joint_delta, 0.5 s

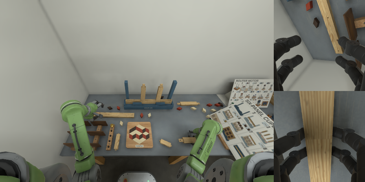R joints 42 -6 21 90 50 -132 7, 361 -438 43, 3 1 -100, 100 -1 3, 32, tips 18 -24 146, 18 24 146, -18 24 146, -18 -24 146. L joints 16 -20 46 116 62 -138 18, 477 270 280, 55 0 -83, -76 41 -51, 58, tips 19 37 146, 18 -37 146, -18 -37 147, -18 37 147. Torso joints 844. Base. Head 0 45. Camera 114 -1 833, 71 0 -71, 0 -100 0

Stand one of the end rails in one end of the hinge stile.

R578482564538774495611485t500526489i500463481m500463482r500536482 L500501503497502497503501t500500500i500499500r500501500 T499 B500500500
